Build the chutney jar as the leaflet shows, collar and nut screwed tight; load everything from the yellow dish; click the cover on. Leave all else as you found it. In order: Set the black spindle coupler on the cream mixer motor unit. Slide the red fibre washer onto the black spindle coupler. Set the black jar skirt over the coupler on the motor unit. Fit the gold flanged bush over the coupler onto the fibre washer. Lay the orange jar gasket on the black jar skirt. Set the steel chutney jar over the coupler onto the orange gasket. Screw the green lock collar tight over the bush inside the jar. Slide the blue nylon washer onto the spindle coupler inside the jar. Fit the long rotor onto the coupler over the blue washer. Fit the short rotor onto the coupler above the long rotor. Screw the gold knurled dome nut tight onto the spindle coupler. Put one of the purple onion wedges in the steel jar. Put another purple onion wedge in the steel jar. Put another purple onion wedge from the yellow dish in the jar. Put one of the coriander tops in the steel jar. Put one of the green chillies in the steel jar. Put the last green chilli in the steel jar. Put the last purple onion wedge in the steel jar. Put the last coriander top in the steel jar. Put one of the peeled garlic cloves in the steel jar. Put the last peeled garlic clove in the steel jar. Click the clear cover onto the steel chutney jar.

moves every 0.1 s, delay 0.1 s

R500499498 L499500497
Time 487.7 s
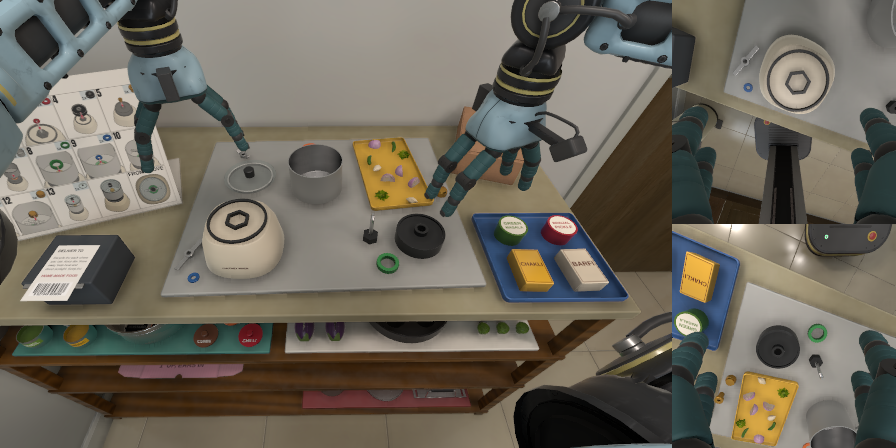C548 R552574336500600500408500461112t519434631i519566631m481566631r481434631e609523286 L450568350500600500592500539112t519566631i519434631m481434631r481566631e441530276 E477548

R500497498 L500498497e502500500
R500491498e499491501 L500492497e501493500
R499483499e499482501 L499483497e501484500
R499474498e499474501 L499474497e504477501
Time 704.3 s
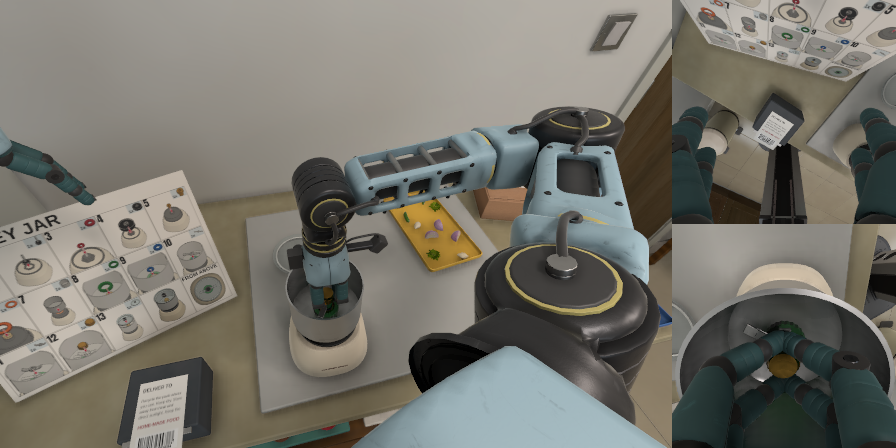C546 R498618323500600500501500400000t519496631i519503630m481504630r481497629e573556334 L406568319500600500569500573112t519566631i519434631m481434631r481566631e428531247 E454546

R500499498500569500500
R500499498500558500500
R500499499500544500500
R500499499500527500500
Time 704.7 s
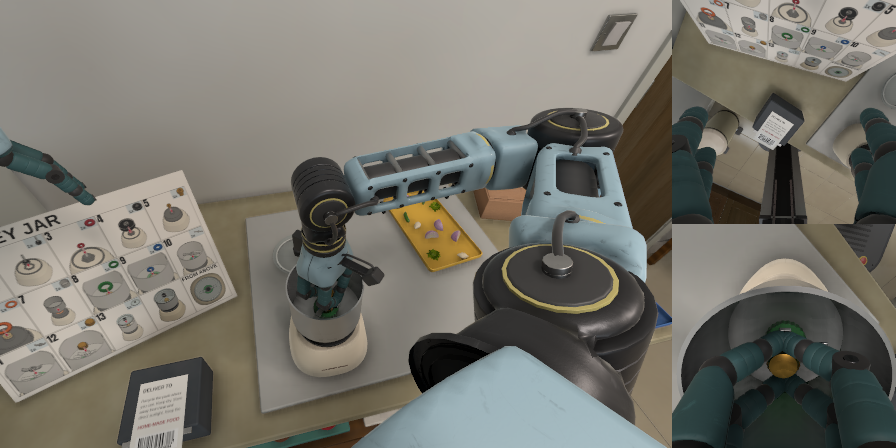C546 R498618323500600500435500424000t519496631i519503630m481504630r481497629e573557334 L406568319500600500569500573112t519566631i519434631m481434631r481566631e428531247 E454546

hold
hold
hold
hold
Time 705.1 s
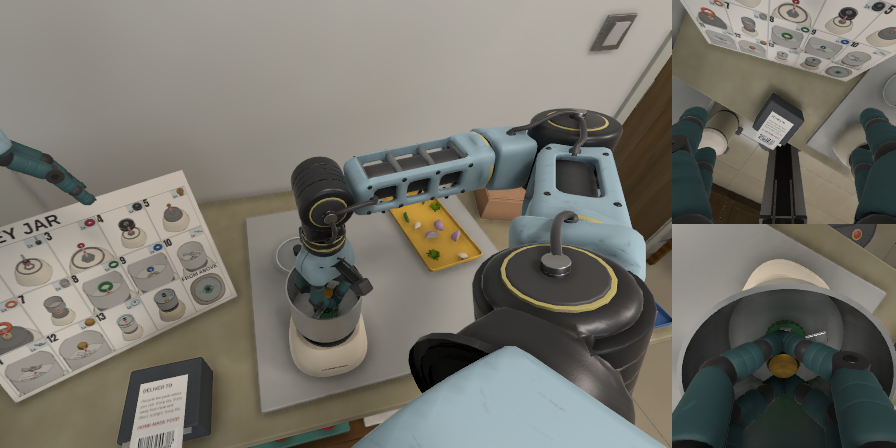C546 R497618323500600500423500436000t519496631i519503630m481504630r481497629e573557334 L406568319500600500569500573112t519566631i519434631m481434631r481566631e428531247 E454546

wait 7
Rt499508497i500489495m500491496r500508497
Rt499505497i500493496m500494497r500505497
Rt499497499i500502499m500502499r500497500
Rt499491500i500509500m500509501r500490501
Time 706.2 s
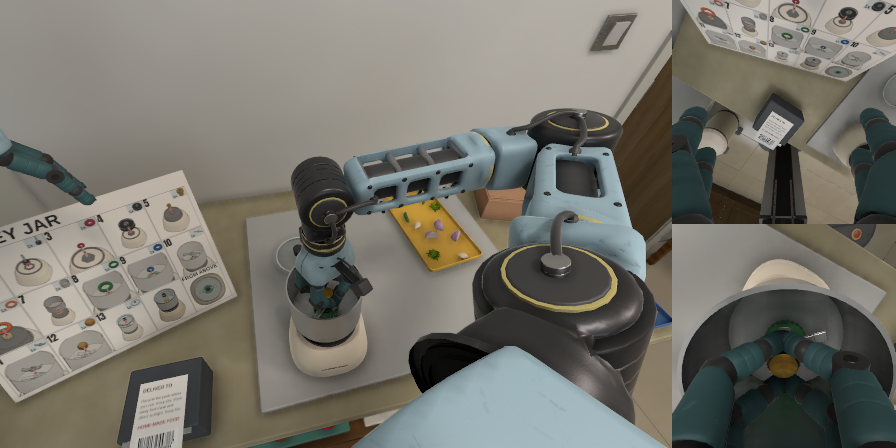C546 R497618323500600500423500436000t519496631i519503630m481504630r481497630e573557334 L406568319500600500569500573112t519566631i519434631m481434631r481566631e428531247 E454546

Rt499489501i500512501m500511502r500489502
R501499498t500491501i500511501m500510501r500490501
Rt500497501i500507501m500506501r500495501
R500500498500501500500i500502500m500502500r500499500
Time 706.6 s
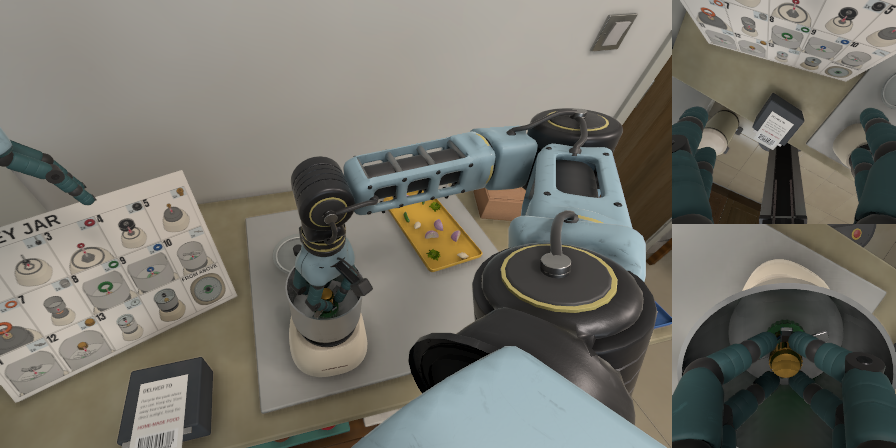C546 R498618323500600500423500436012t518485631i519514631m481514631r481486631e573557334 L406568319500600500569500573112t519566631i519434631m481434631r481566631e428531247 E454546

R500500498500500500500t500501500
R500500499500492500500i500499500m500499500
R500499499500481500500
R500499499500464500500
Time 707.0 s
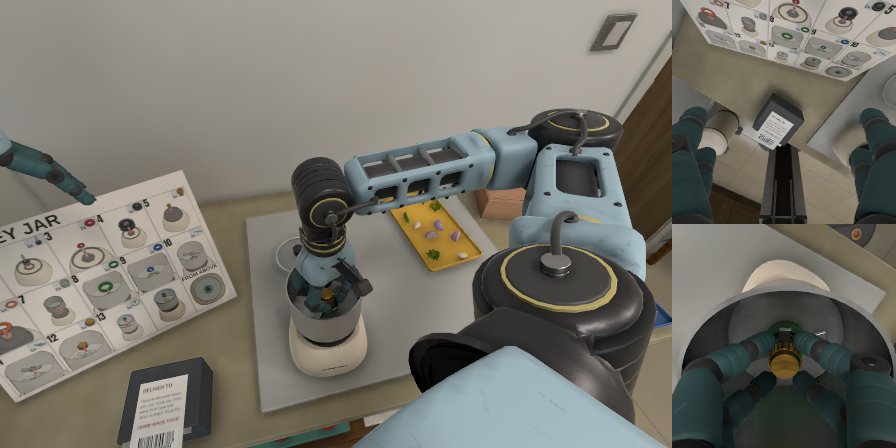C546 R498618323500600500426500433013t518486631i519515631m481515631r481486631e573557334 L406568319500600500569500573112t519566631i519434631m481434631r481566631e428531247 E454546

R500499498500447500500
R500499498500434500500e500496502
R500499498500427500500
R500499499500424500500
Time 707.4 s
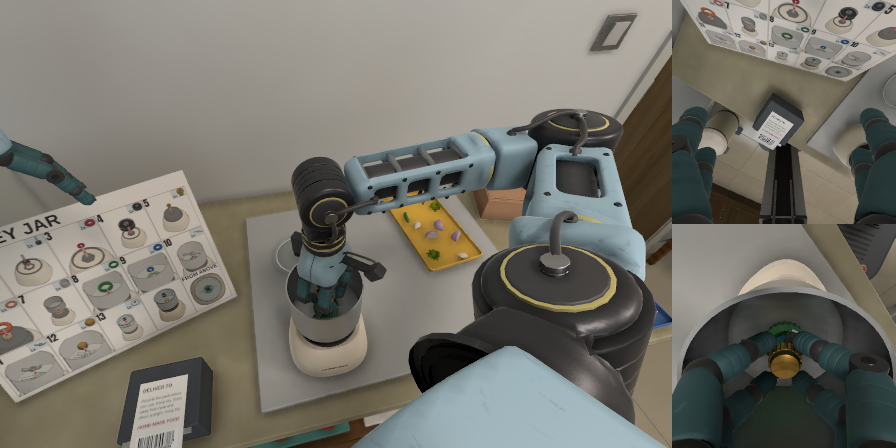C546 R497618323500600500472500404012t518486631i519515631m481514631r481486631e573556334 L406568319500600500569500573112t519566631i519434631m481434631r481566631e428531247 E454546

R500499499500422500500
R500499499501422501500
R500499498501421501500
R501499498501421500500
